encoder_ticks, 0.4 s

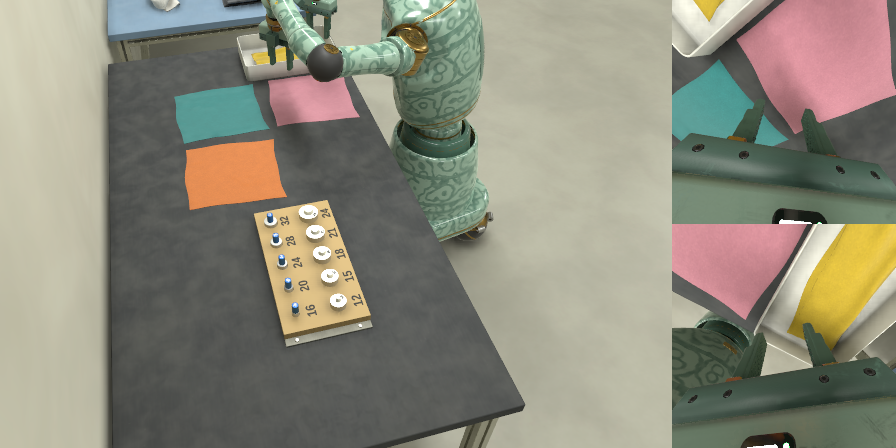R joints 123 9 -75 107 -119 127 -9, 425 19 127, 0 0 -100, 91 -42 0, 50. L joints 133 48 -91 109 152 -124 -10, 517 218 130, 0 -1 -100, -91 43 0, 50. Torso joints 119. Base. Camera 229 1783 1078, 5 -69 -72, -100 -8 0
3452,2147,1192,3265,697,3497,1946,50,3561,2599,1016,3289,3782,638,1938,50,119,0,0,2048

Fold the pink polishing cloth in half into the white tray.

3462,2114,1159,3211,712,3450,1784,50,3617,2711,967,3400,3799,650,2087,50,119,0,0,2048
